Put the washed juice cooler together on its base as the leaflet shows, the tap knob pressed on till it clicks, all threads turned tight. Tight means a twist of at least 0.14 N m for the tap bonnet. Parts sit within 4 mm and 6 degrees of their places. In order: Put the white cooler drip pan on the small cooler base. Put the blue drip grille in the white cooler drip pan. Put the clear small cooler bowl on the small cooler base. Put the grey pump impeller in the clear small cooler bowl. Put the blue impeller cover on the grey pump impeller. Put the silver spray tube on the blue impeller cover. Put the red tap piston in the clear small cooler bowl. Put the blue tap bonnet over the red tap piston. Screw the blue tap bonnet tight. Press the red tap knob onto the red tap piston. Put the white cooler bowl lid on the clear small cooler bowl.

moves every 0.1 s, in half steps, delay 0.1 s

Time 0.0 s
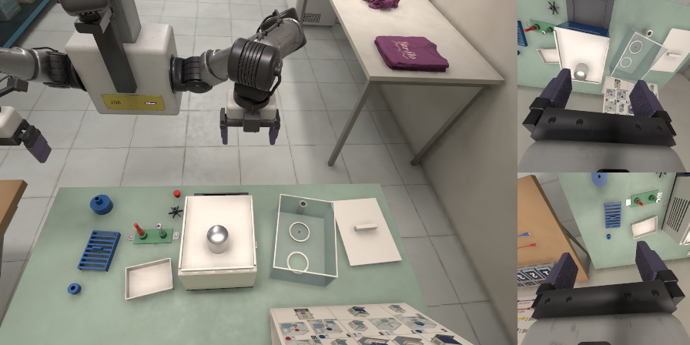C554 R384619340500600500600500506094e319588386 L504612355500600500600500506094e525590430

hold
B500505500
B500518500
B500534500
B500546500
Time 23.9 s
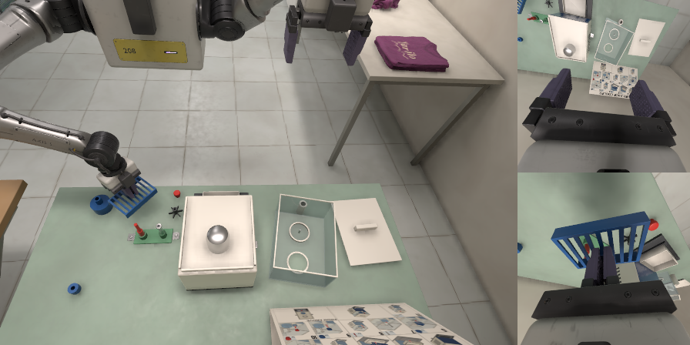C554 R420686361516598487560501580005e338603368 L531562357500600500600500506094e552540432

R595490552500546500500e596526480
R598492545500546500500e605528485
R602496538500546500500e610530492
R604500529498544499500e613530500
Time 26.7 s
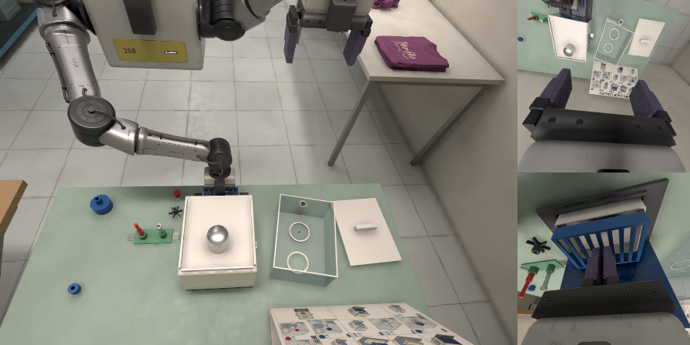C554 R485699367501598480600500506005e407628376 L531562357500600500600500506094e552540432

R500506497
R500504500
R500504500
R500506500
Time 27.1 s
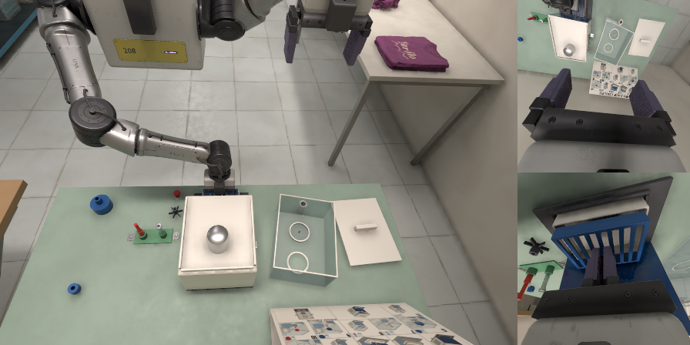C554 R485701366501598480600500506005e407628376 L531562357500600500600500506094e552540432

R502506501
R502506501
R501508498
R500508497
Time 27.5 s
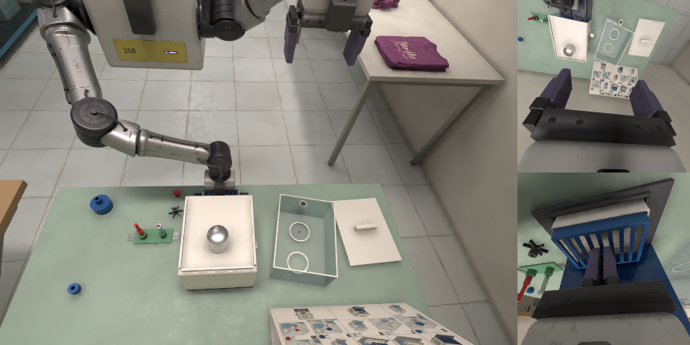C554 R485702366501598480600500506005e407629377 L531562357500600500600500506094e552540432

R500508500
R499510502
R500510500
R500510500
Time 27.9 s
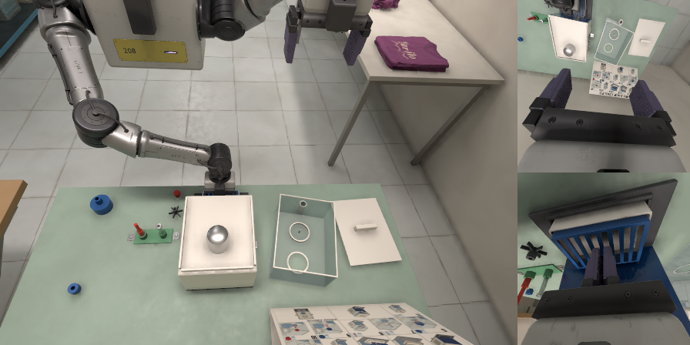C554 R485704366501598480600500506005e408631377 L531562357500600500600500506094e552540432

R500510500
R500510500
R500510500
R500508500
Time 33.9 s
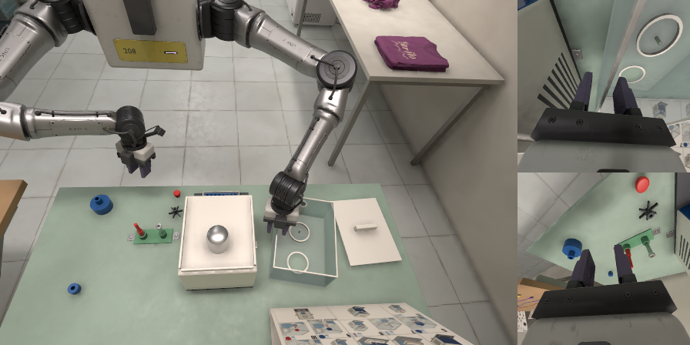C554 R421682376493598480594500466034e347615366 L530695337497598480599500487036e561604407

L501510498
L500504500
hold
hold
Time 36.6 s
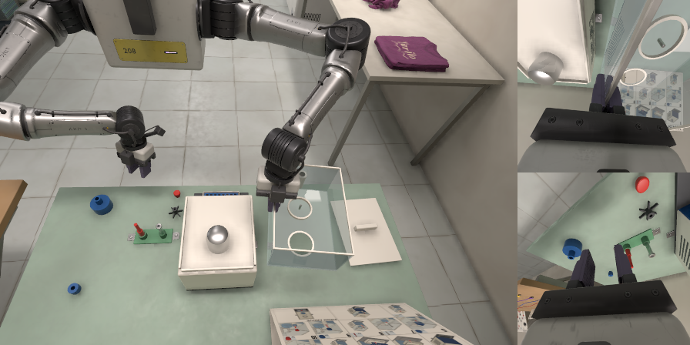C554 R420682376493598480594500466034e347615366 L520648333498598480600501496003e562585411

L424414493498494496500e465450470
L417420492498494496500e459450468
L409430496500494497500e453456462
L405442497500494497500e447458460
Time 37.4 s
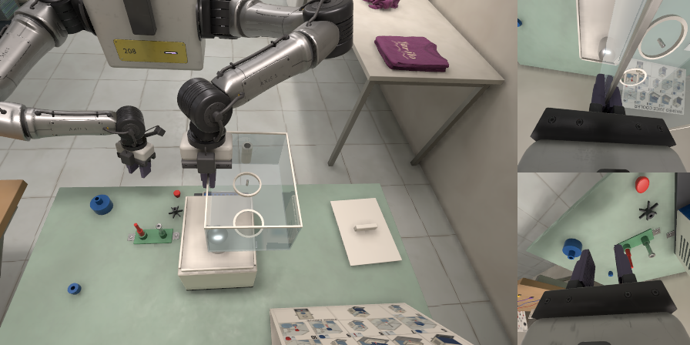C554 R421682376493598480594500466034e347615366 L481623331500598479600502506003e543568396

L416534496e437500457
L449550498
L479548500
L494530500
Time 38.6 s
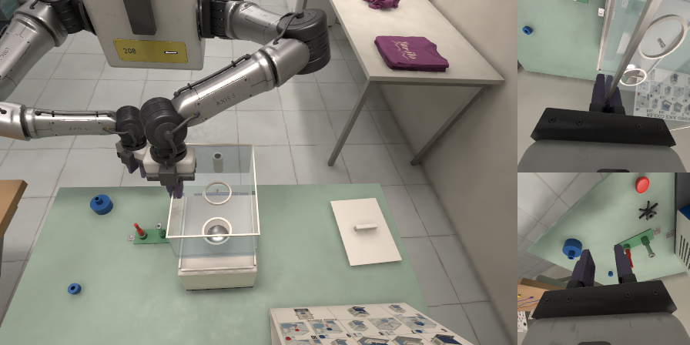C554 R421682376493598480594500466034e347615366 L465635331501598479600500507003e530571385

hold
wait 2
L502510501
L502522501503500497500
L502530501
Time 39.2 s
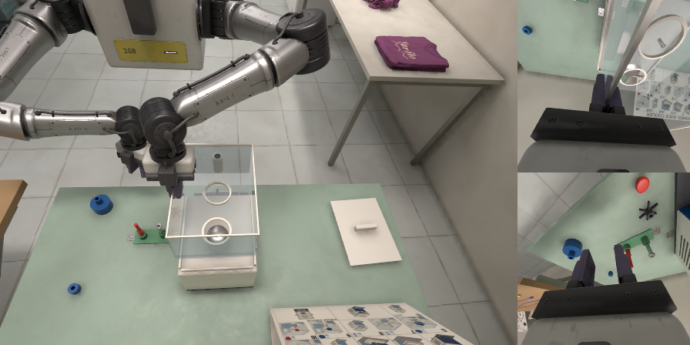C554 R421682376493598480594500466034e347615366 L465635331501598479600500507003e530571385

L501530498
L501530498
L500528500e497512495
L502530501e497512495
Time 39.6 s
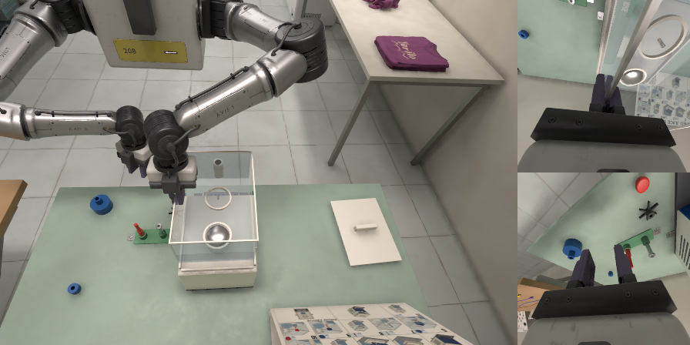C554 R421682376493598480594500466034e347615366 L465643331501598480600500507003e530575384

L502528501e495506496
L500522500e495506496
L500514500e495506496
L501506498e498502499
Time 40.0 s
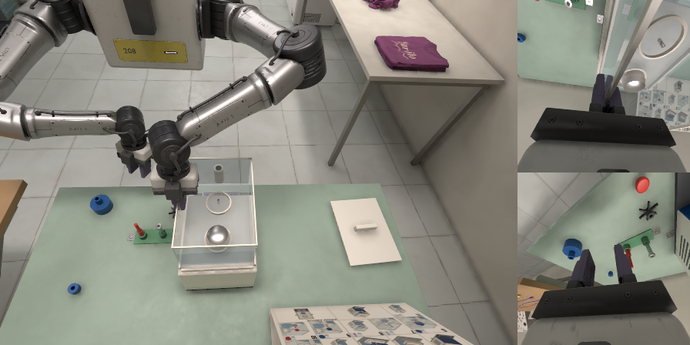C554 R421682376493598480594500466034e347615366 L465649331501598480600500507003e529578383

Le496496499
hold
hold
hold
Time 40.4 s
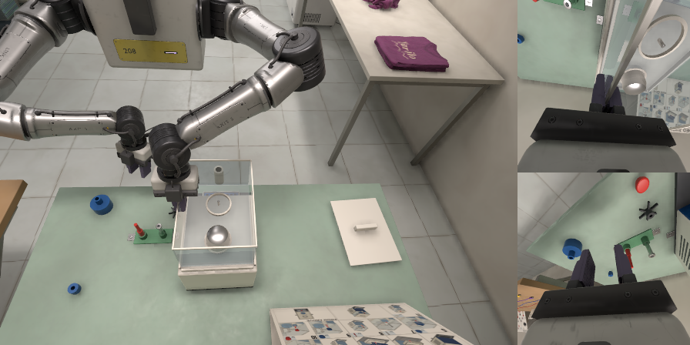C554 R421682376493598480594500466034e347615366 L465651331501598480600500507003e529579382

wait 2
L500498500
L500500500
hold
L503500500
L503502500
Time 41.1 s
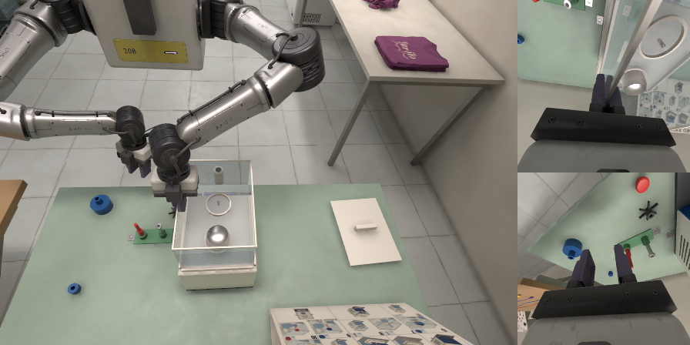C554 R421682376493598480594500466034e347615366 L465651331501598480600500507003e529579382

L501502498
L500502500
L500502500
L500504500
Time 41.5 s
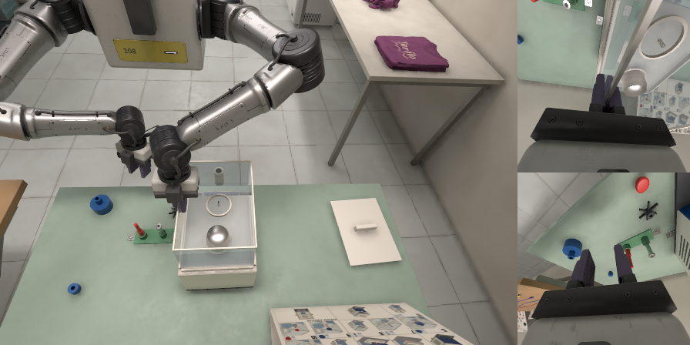C554 R421682376493598480594500466034e347615366 L465652331501598480600500507003e529580382

L501504498
L501504498
L503502500
L502502501
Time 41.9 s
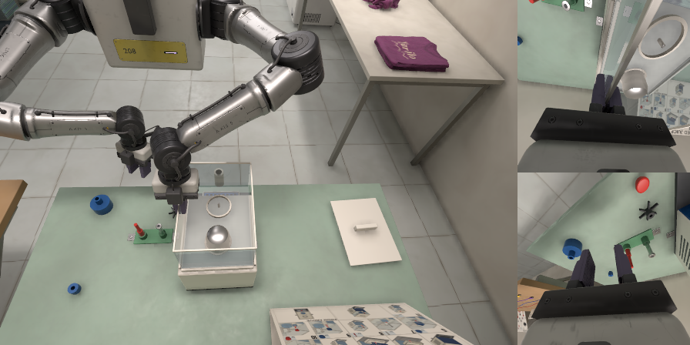C554 R421682376493598480594500466034e347615366 L465654331501598480600500507003e529581382

L500502500
hold
hold
hold
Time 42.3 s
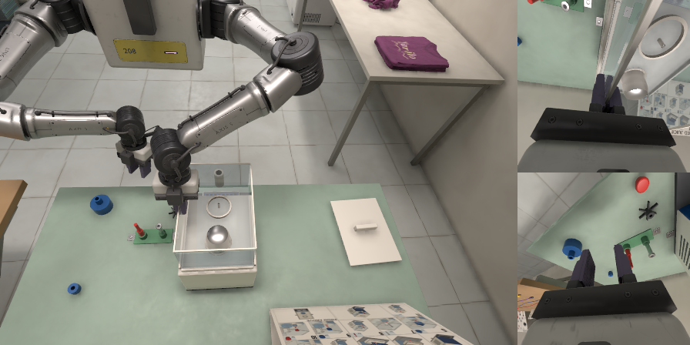C554 R421682376493598480594500466034e347615366 L465655331501598480600500507003e529581382

hold
L501502498500500500539
hold
hold
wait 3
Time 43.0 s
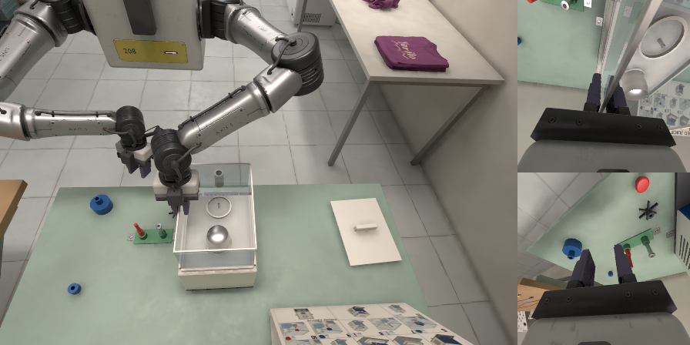C554 R421682376493598480594500466034e347615366 L465655331501598480600500507017e529581382

hold
hold
R503500497500498500500 L500496503
R519500484503486500500 L500476506e505480507
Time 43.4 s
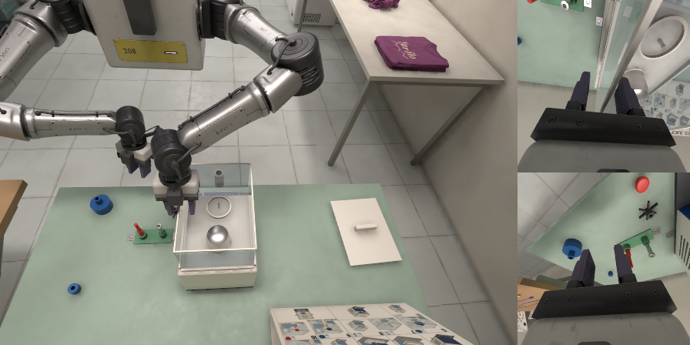C554 R421682376493598480594500466034e347615366 L465655331501598480600500507042e529581382

R536500470506470500500 L499450510e507468511
R549500461510452498500 L500430513e508458515
R553504456513438498500 L503422515e511454520
R553510456513432500500 L520424520500494500500
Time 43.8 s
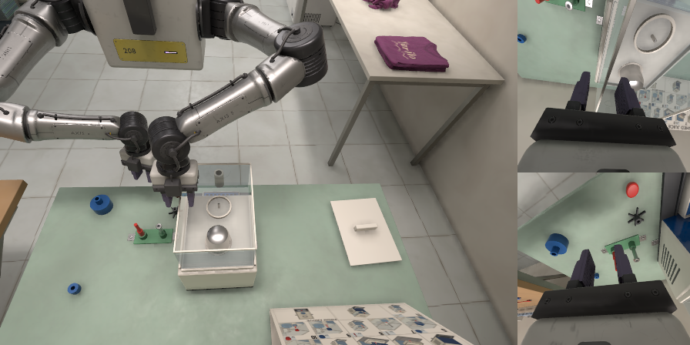C554 R427682371497599484599500487034e351613365 L465646333501598480600500507042e530575384

R552518458514430502500 L541432522498486499500
R549530461513428503500e549502495 L571446524496480499500
R543544466512430505500 L595464524496476499500
R531554476509442505500 L608486522496474499500
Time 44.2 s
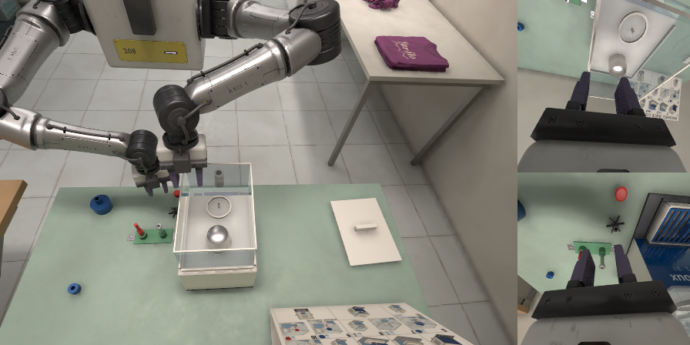C554 R438686361502600494592500538034e360612364 L473631337503597478599500516042e538568392

R519556487507460504500 L609502517496472499500e567508560
R507542492503478503500 L610514513496468499500e560514556
R501522496 L608522509496466499500e554518554
R498510499 L608530506495464496500
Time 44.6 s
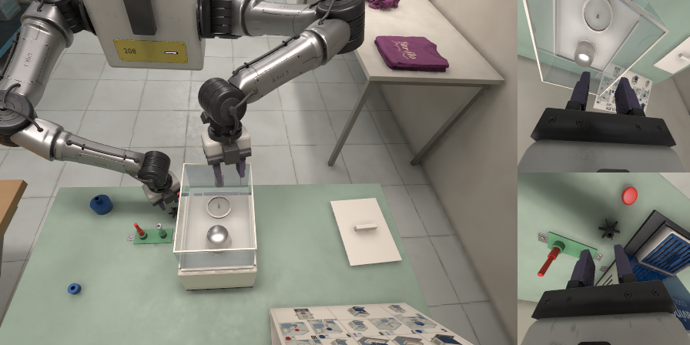C554 R443697358500600500576500565034e368618364 L497630341509597476593500536042e553569405

L607536505494464495500
L605544503494462495500
R500500500 L604546502494460495500
L601550502497460495500e529544530
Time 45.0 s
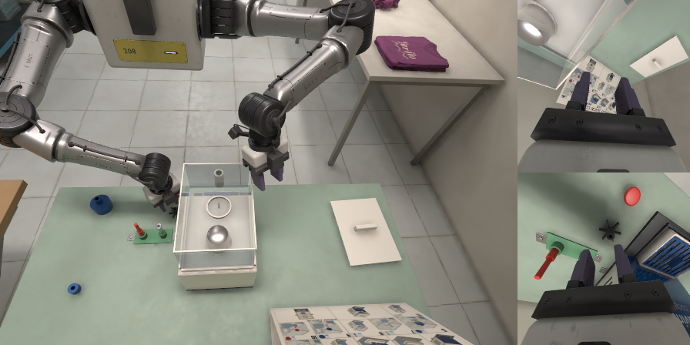C554 R443698357500600500576500565034e369619365 L520638342518595476580500560042e563576415

L601552502495460493500e525542526
L600556504495460493500e519536521
L597556504495462493500e516536519
L595558503495462493500e514540517
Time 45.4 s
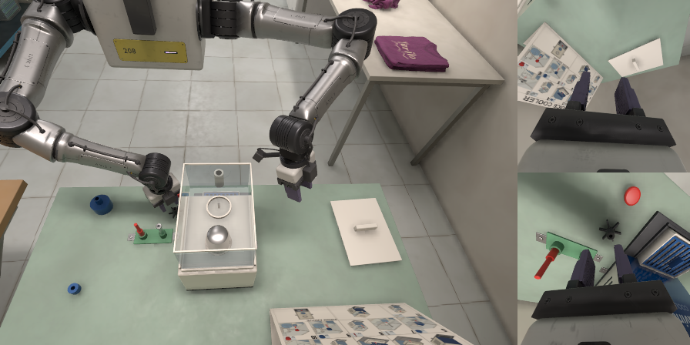C554 R443698357500600500576500565034e369619365 L542649343529594480558500581042e568584421

L595558505497462495500
L594560507498462493500
L594560507498462493500
L590562506498466493500
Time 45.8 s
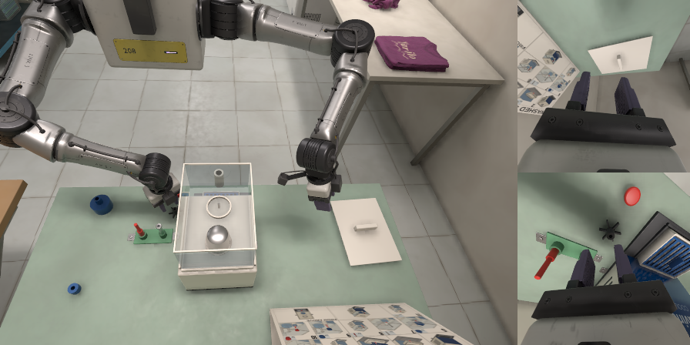C554 R443698357500600500576500565034e369619365 L563662344538592488532500595042e570592423

L591562507498468493500e493520486
L589564507498470493500
L587566509500472494500
L583570511498474496500e489552480
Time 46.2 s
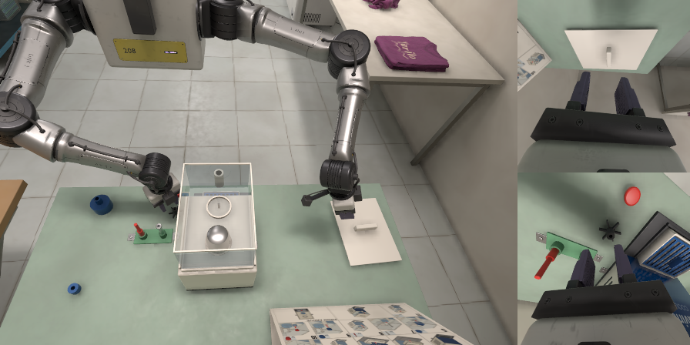C554 R443698357500600500576500565034e369619365 L584676346544590497507500600042e569598420

L577570511498478496500
L563566509500484497500
L546558505500488497500
L526540501
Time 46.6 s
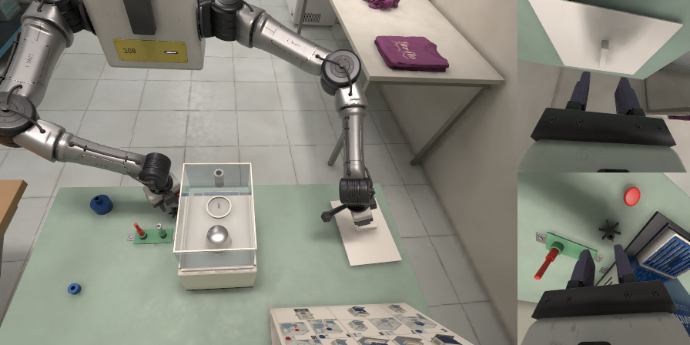C554 R443698358500600500576500565034e369619365 L601691348546588505490500600042e565608415

L511522499
L504508498
L501504498
hold
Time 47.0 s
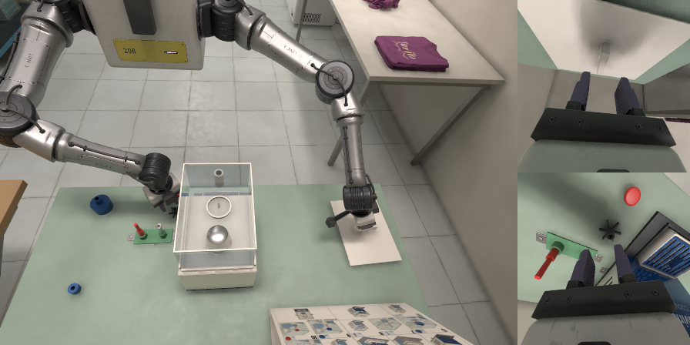C554 R443698357500600500576500565034e369619365 L605697349547588506488500599042e563613412

hold
hold
R509506511
R516516519
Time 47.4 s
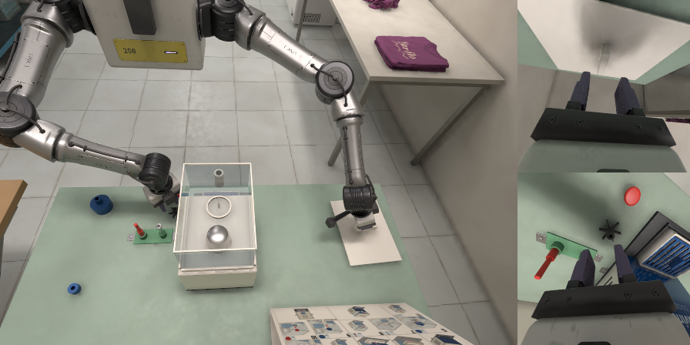C554 R443698357500600500576500565034e369619365 L604697348547588506488500599042e563613412

R513534516
R506552505
R500562500
R500560500e514536512
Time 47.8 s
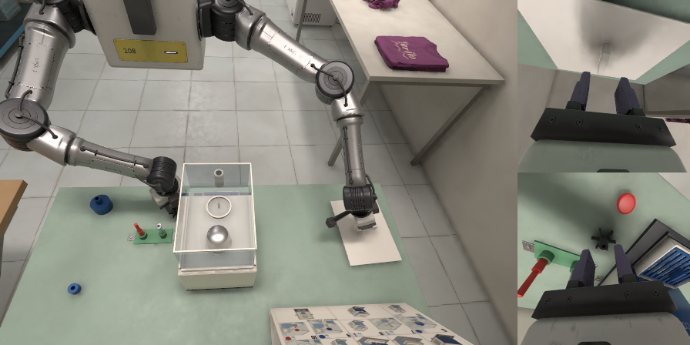C554 R446707360500600500576500565034e372624366 L605697348547588506488500599042e563613412

R500542500e509522508
R500524500e505512504
R498510499e502504501
R500504500
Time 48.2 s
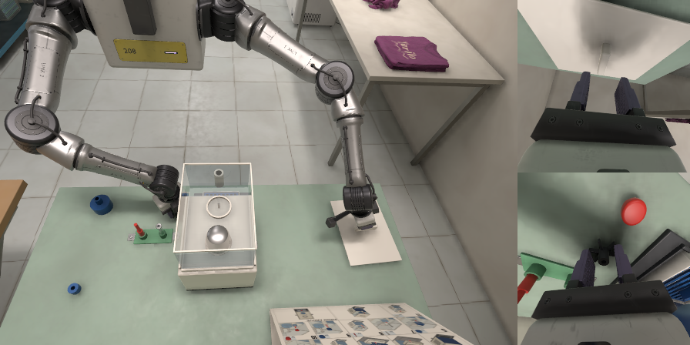C554 R445715360500600500576500565034e374630368 L605697348547588506488500599042e563613412

hold
hold
hold
R500500500500500500466
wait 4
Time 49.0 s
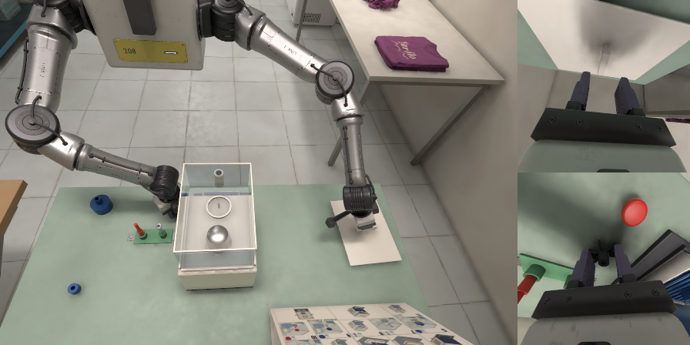C554 R446715360500600500576500565034e374630368 L604697348547588506488500599042e563613412

hold
hold
hold
R498486499500498500500
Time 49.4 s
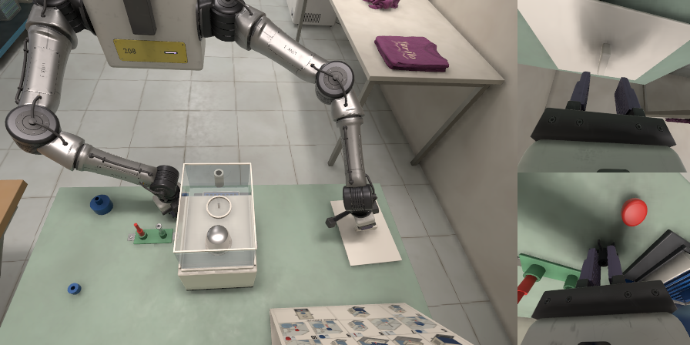C554 R446715360500600500576500565015e374630368 L604697348547588506488500599042e563613412

R497464500500496500500
R489438498500488500500
R477416496500476500500 L498500499
R471402494500464500500e460426482
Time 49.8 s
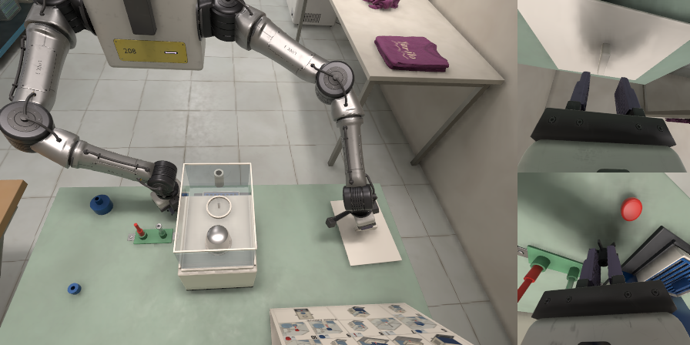C554 R445708360500600500573500569015e371625366 L605697349547588506488500599042e563613412

R471398494502456501500e461418485
R477396490502450501500
R482394490500444500500
R492392491500440500500
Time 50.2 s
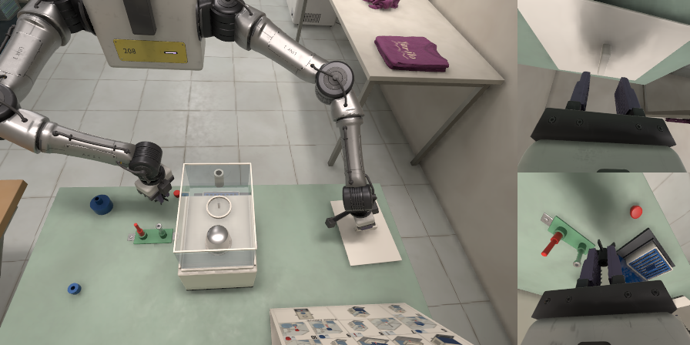C554 R439686358500600500548500588015e363609363 L604697348547588506488500599042e563613412

R502392489502438501500
R513394485502436501500e503434500
R523396483500434500500e514436502
R536400483500432500500
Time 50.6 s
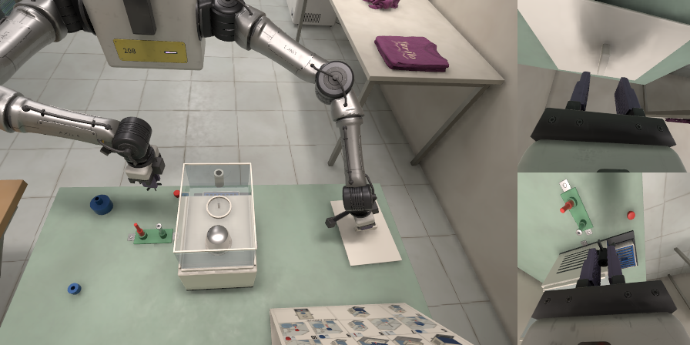C554 R439663356500600500503500600015e360595363 L604697348547588506488500599042e563613412

R546406484500432500500
R558410481500432500500
R568420479500434500500
R578432480500438500500e577470508
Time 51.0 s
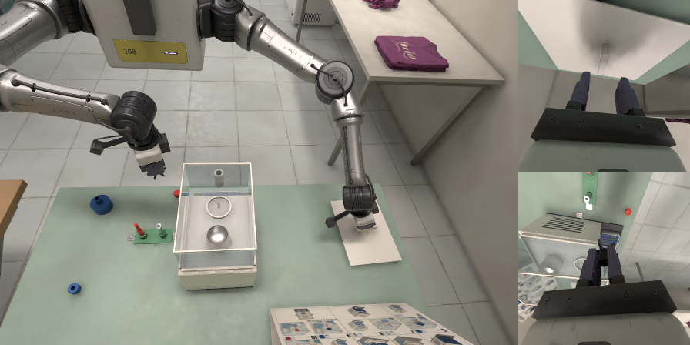C554 R448642352500600500454500589015e368585363 L604697348547588506488500599042e563613413

R589444479500440500500
R598462478498442499500
R602484479498446499500
R598510481498452499500
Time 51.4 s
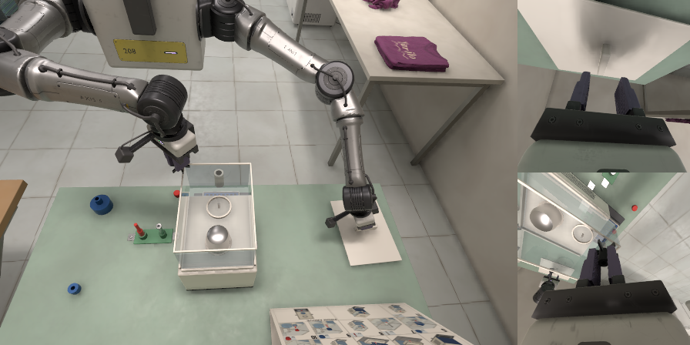C554 R467629347500600501419499559015e387581366 L604697348547588506488500599042e563613412

R585538484497460500500
R560560488497470500500e571536524
R531576492498482499500
R510584495498490499500
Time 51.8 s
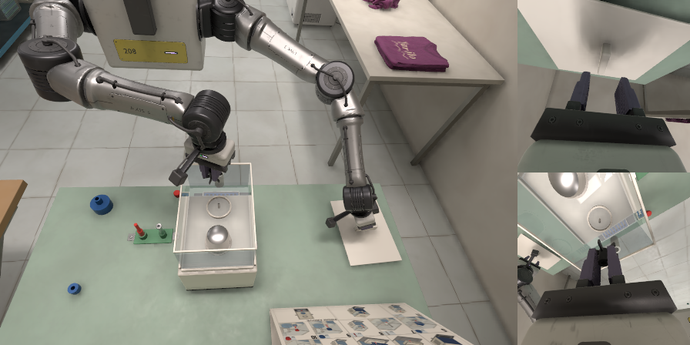C554 R485636344500600501405499532015e408588372 L605697348547588506488500599042e563613412

R500586497
R500582500
R500576500e504540501
R500558500e506528502
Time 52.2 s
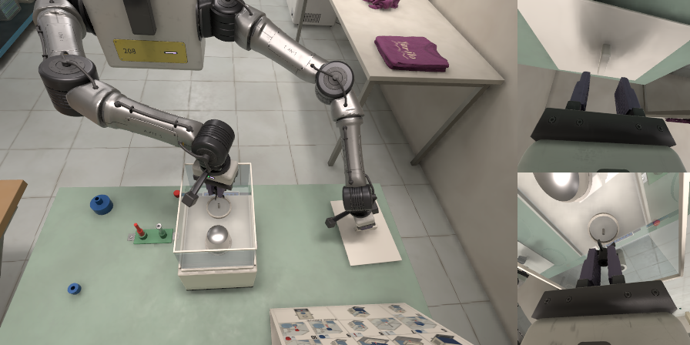C554 R486653344500600500404500528015e410599372 L604697348547588506488500599042e563613412

R499534502
R500516500
hold
R500502500
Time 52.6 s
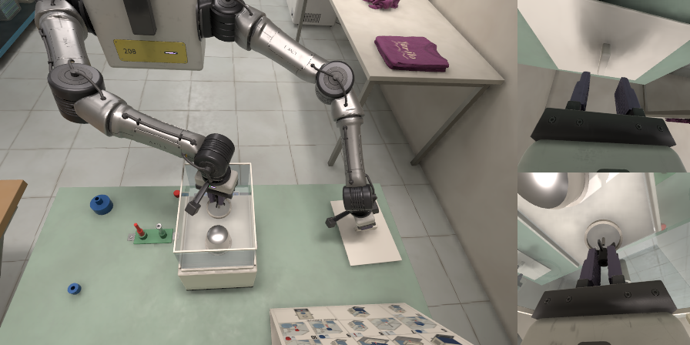C554 R486662344500600500404500528015e411603372 L604697348547588506488500599042e563613412

hold
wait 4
R498502499
R500506497
R500510497
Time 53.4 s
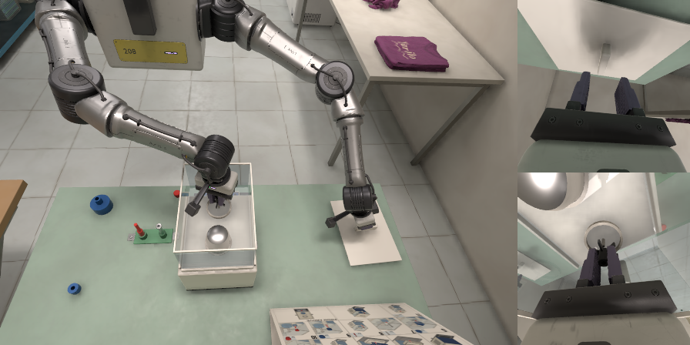C554 R486663344500600500404500528015e411603372 L604697348547588506488500599042e563613412

R500510500
R500510500
R500510500
R500508500
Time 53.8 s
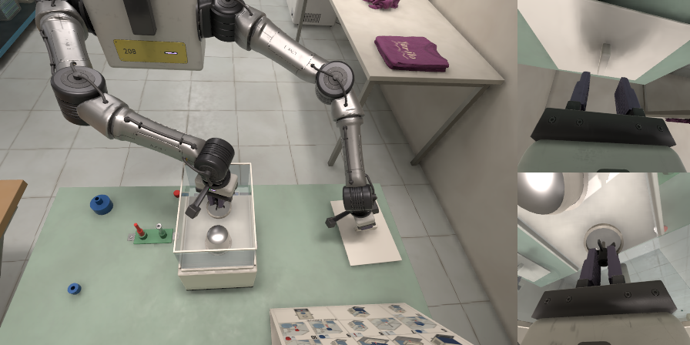C554 R486665343500600500404500528015e411605373 L604697348547588506488500599042e563613412

R500506500
R500506500
R500506500
R500508500
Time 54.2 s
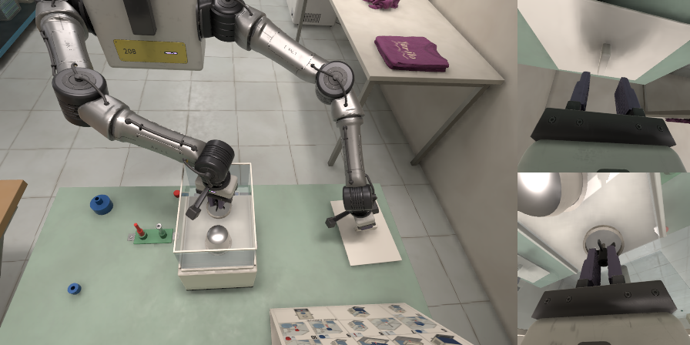C554 R486666343500600500404500528015e411606373 L604697348547588506488500599042e563613412

R500510500
R500508500
R500508500
R500510500
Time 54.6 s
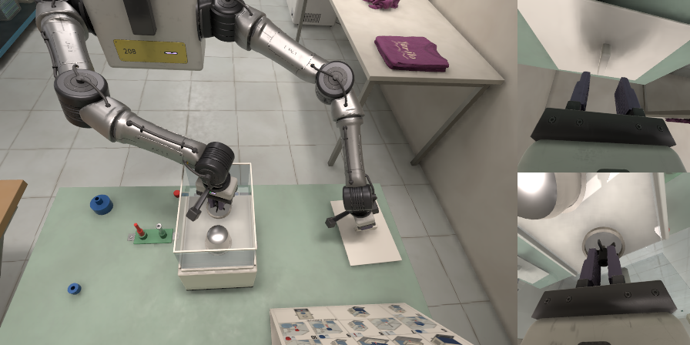C554 R486668343500600500404500528015e411607373 L604697348547588506488500599042e563613412

R500510500
R500510500
R500510500
R500510500
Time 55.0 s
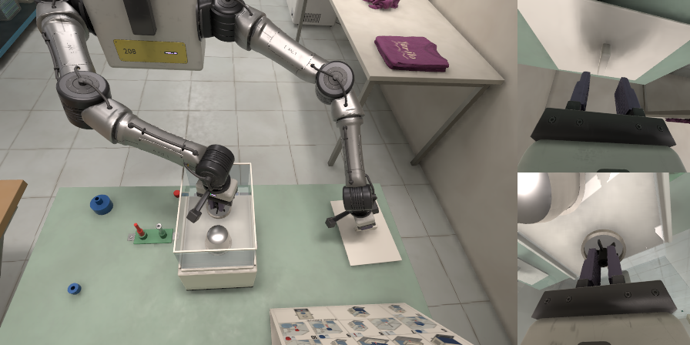C554 R486671343500600500404500528015e412608373 L604697348547588506488500599042e563613412

R500508500
hold
hold
R500500500
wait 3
R500500500500500500527
hold
hold
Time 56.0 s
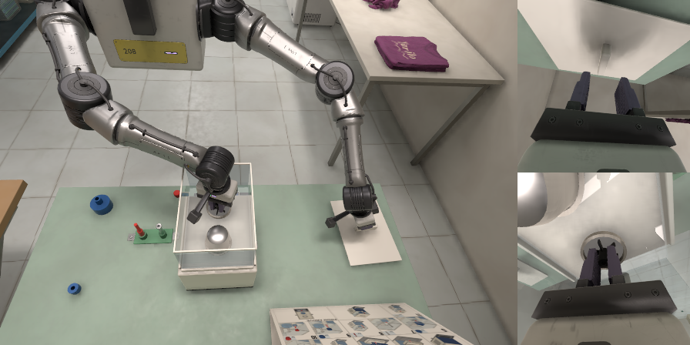C554 R486672343500600500404500528015e412609374 L604697348547588506488500599042e563613412

hold
hold
hold
hold
